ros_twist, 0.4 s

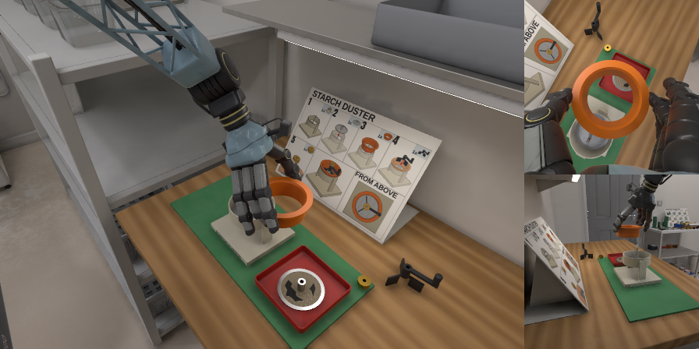R 696 -108 219, 22 -48 -85, -91 -41 0, 124, tips 0 -76 176, 30 95 176, 0 71 179, -30 96 176. Camera 337 -498 686, 49 62 -61, 78 -62 0

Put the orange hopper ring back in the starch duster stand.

twist: {linear: {x: 0.000, y: 0.213, z: 0.020}, angular: {x: 0.00, y: 0.00, z: 0.00}}
gripper: {position: 0.109}
thumb: {thumb_x: 0.000, thumb_y: 0.000, thumb_z: 0.000}
index: {index_x: 0.000, index_y: 0.000, index_z: 0.000}
middle: {middle_x: 0.000, middle_y: 0.000, middle_z: 0.000}
ring: {ring_x: 0.000, ring_y: 0.000, ring_z: 0.000}
